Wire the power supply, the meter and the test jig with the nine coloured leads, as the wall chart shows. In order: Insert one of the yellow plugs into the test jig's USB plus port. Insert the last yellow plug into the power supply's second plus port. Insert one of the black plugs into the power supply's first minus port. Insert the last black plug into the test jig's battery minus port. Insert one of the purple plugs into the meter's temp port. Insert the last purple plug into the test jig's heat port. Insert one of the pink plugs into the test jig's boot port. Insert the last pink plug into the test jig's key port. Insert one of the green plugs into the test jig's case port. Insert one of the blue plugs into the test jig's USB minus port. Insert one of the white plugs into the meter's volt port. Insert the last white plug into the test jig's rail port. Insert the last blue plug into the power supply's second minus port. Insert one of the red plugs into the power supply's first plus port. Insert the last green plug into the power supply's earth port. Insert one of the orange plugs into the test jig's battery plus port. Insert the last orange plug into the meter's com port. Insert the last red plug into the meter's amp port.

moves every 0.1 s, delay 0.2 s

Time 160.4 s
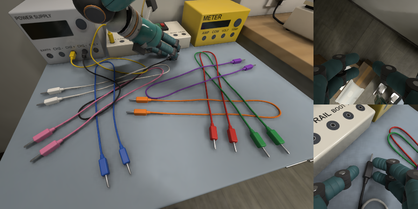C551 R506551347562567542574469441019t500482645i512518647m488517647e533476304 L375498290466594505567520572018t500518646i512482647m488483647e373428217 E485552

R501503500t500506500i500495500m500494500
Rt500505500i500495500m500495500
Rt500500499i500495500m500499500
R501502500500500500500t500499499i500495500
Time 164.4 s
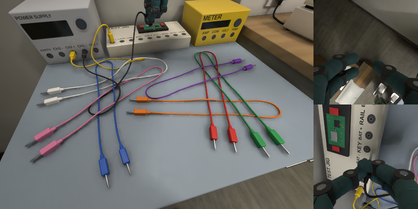C551 R491527356471592525535535413000t500494644i512497641m488513647e574467309 L375498290466594505567520572018t500518646i512482647m488483647e373428217 E485552

R492504507488509528500
R496511504492506518500t500523487i500489494m500468482
R499517501496502509500t500520489i500491495m500470483
R499512500t500514494i500496498m500474487
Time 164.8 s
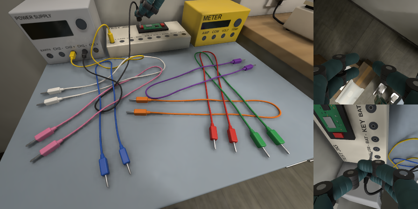C551 R486526360436575516507527404000t500494643i512497641m488513647e583479305 L375498290466594505567520572018t500518646i512482647m488483647e373428217 E485552

Rt500508497i500499500m500479490
Ri500500499
Ri500499499m500480490
hold
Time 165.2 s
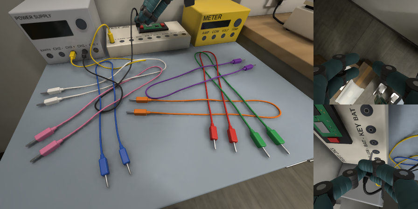C551 R486530360433572515506526404000t500492645i512498643m488512647e583484304 L375498290466594505567520572018t500518646i512482647m488483647e373428217 E485552

hold
R501502500
R502503499502500499500
R502505499503500499500
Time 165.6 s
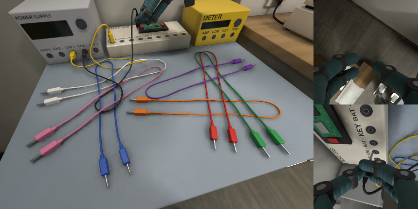C551 R486530360433573515506526404000t500492645i512499642m488512647e583484304 L375498290466594505567520572018t500518646i512482647m488483647e373428217 E485552

R502505500502500499500
R501505500
R500505500
R500505500
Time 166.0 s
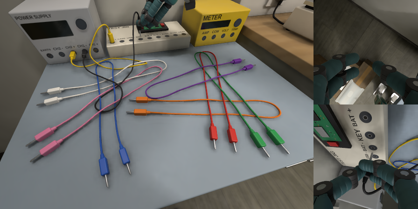C551 R487532360434573517506528404000t500492645i512499642m488512647e584484303 L375498290466594505567520572018t500518646i512482647m488483647e373428217 E485552

R500505500
R500505500
R500505500
R500505500
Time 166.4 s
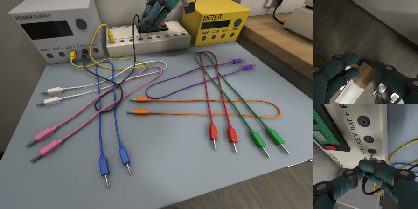C551 R487534360434573517506528404000t500492645i512499642m488512647e584485303 L375498290466594505567520572018t500518646i512482647m488483647e373428217 E485552

R500505500
R500505500
Rt500512494i500497499m500479490
Rt500516492i500495497m500477488
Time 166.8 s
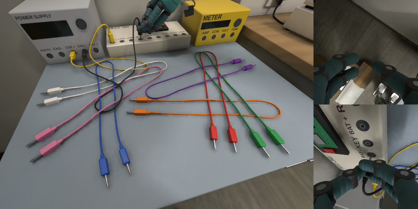C551 R487536360434573517506528404000t500492645i512499642m488512647e583486303 L375498290466594505567520572018t500518646i512482647m488483647e373428217 E485552

Rt500519490i500492496m500475487
Rt500522488i500491495m500472485
R500503499t500529481i500488493m500472486
R500506499t500530480i500487492m500471485
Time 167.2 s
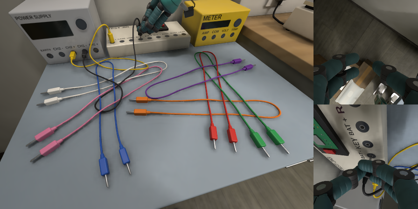C551 R487536360434573517506528404000t500492645i512497642m488512647e583486303 L375498290466594505567520572018t500518646i512482647m488483647e373428217 E485552

R500509499
R500510500
R500509500
R501511499
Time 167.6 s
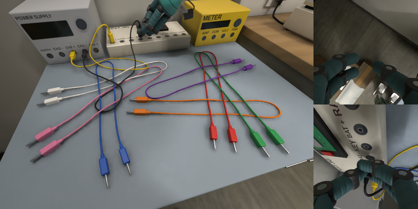C551 R486538360433573518506529404000t500494643i512496641m488513648e583487302 L375498290466594505567520572018t500518646i512482647m488483647e373428217 E485552

R501513499
R501513499
R501513499
R501513499
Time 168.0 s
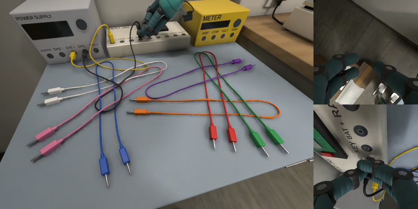C551 R486539361433572518505529404000t500494643i512496641m488513648e583488302 L375498290466594505567520572018t500518646i512482647m488483647e373429217 E485552

R501512499
hold
hold
hold
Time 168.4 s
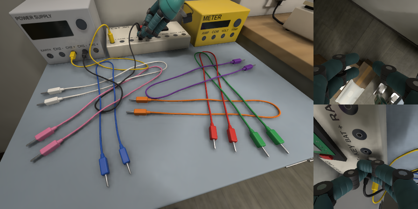C551 R486540361433572518505529404000t500494643i512496641m488513648e583489302 L375498290466594505567520572018t500518646i512482647m488483647e373429217 E485552

R501504499
R501498499
R500497499
hold
hold
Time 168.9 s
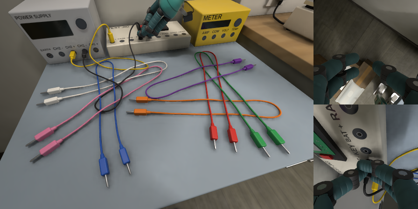C551 R486539360434573517506528404000t500494643i512496641m488513648e583488302 L375498290466594505567520572018t500518646i512482647m488483647e373428217 E485552

hold
R500500500
hold
hold
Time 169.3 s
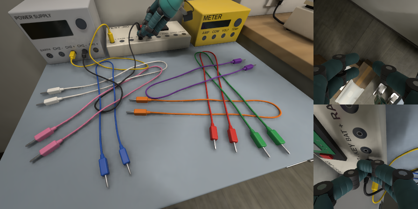C551 R486539360434573517506528404000t500494643i512496641m488513648e583488302 L375498290466594506567520572018t500518646i512482647m488483647e373428216 E485552

hold
R500500500 L500500500
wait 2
Rt500527481i500489492 L500501500
Rt500525483i500490493
Rt500512493i500496497m500485494
Rt500498500i500502501m500500501
Rt500496500i500503501m500501500
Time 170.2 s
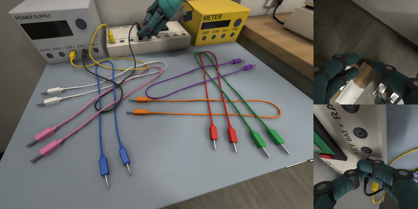C551 R486539360434573517506528404000t500495643i512496641m488513648e582488302 L375498290466594506567520572018t500518646i512482647m488483647e373428217 E485552

Rt500496500i500505501m500503500
Rt500495499i500506500m500504499
Rt500491501i500515503m500506499
Ri500515504m500503499
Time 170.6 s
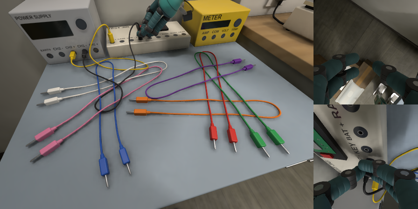C551 R486539360434573517506528404000t500491644i512498641m488515649e583488302 L375498290466594506567520572018t500518646i512482647m488483647e373428217 E485552

Rt500494502i500513504m500500499
Rm500498499
Ri500504502
Ri500502501
